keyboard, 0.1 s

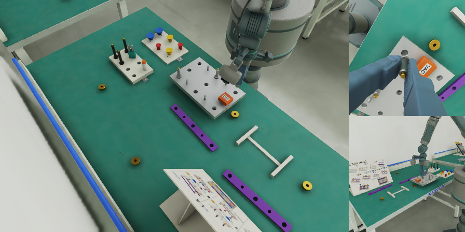R 217 705 610, 0 100 0, -51 0 -86, 10. Base. Camera 1652, -3 84 54, 100 3 0

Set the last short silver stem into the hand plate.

> f5 x10
